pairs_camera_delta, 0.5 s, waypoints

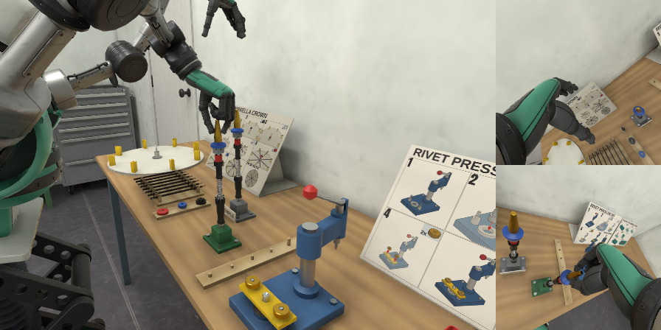R -68 -86 754, 0 95 32, 100 3 -9, 6, tips 15 29 125, 16 58 126, 7 43 74, -10 40 66, -21 39 59. L -69 -385 936, 1 95 32, -90 15 -42, 96, tips 15 12 123, 21 -106 124, 4 -106 125, -13 -107 122, -28 -104 102. Base. Camera 468, -1 -95 -32

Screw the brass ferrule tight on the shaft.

R: position x=+0 y=-1 z=+1 rotation rx=+0.4 ry=+53.2 rz=+17.5 grip=-6 thumb thumb_x=+2 thumb_y=+16 thumb_z=-4 index index_x=+2 index_y=-11 index_z=-4 middle middle_x=+0 middle_y=+0 middle_z=-5 ring ring_x=+0 ring_y=+0 ring_z=-6 little little_x=+1 little_y=+1 little_z=-5 | L: position x=+0 y=+0 z=+1 rotation rx=-0.1 ry=+0.0 rz=+0.0 | base forward=+0 left=+0 turn_left=+0.0
